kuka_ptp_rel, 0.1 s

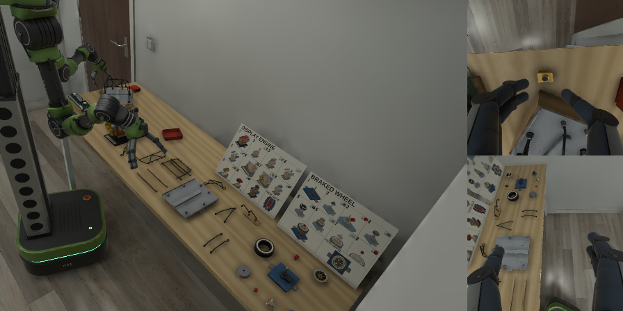R joints 57 5 128 37 -90 95, 401 -604 341, 30 -57 -77, -88 -47 0, 126, tips 0 -75 146, 12 74 147, -12 74 147. L joints 62 0 96 33 -72 129, 334 556 79, 2 -7 -100, 97 23 0, 50, tips 0 34 146, 12 -33 147, -12 -33 147. Torso joints 737. Base. Camera 185 -1602 1153, 40 69 -60, 91 -39 16

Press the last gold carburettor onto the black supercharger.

L: PTP_REL {A1 0.09, A2 0.21, A3 -0.69, A4 0.24, A5 0.24, A6 -0.13}
L: GRIP(50.5)
